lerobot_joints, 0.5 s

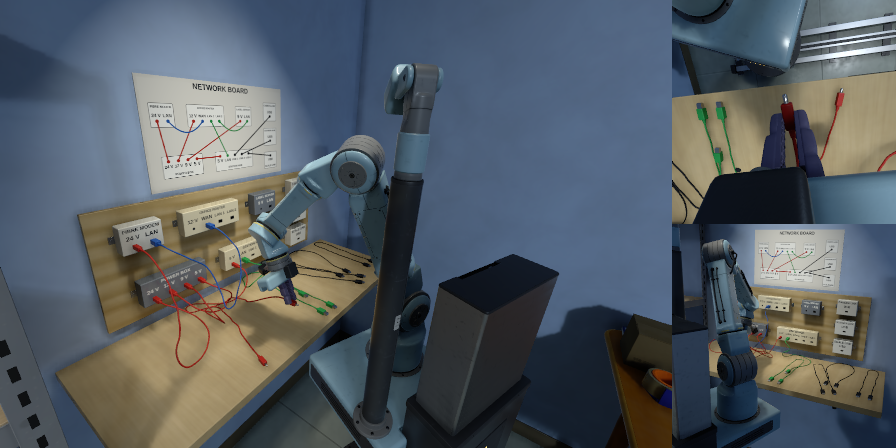R joints -88 20 -50 125 -1 81 153, 246 237 1003, -38 -18 -91, -45 89 1, 11. Torso joints 505. Base. Camera -395 556 1496, 76 -54 -36, -56 -83 6
{"j1.pos": -87.7, "j2.pos": 20.4, "j3.pos": -50.0, "j4.pos": 125.5, "j5.pos": -1.3, "j6.pos": 80.7, "j7.pos": 153.5, "grip.pos": 15, "t1.pos": 505.3, "forward.pos": 0.0, "left.pos": 0.0, "turn_left.pos": 0.0}

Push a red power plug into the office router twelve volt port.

{"j1.pos": -90.2, "j2.pos": 14.3, "j3.pos": -41.5, "j4.pos": 112.9, "j5.pos": -28.1, "j6.pos": 96.0, "j7.pos": 129.1, "grip.pos": 0, "t1.pos": 505.2, "forward.pos": -0.1, "left.pos": 0.0, "turn_left.pos": 0.0}
